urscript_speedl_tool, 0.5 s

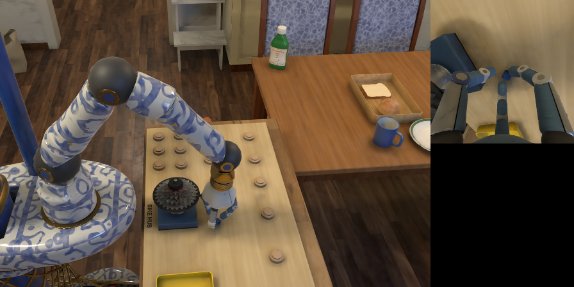R 15 956 780, -9 99 8, 69 12 -71, 27, tips 0 -22 147, 18 11 147, -18 11 147. Base. Camera 995, 1 66 75, 100 -1 0

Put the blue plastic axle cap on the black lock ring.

speedl(in_tool([-0.001, -0.003, 0.016, 0.00, 0.00, 0.01]), a=5)
rq_move(207)
set_thumb([0.000, 0.000, 0.000])
set_index([0.000, 0.000, 0.000])
set_middle([0.000, 0.000, 0.000])
set_base([0.000, 0.000, 0.000])
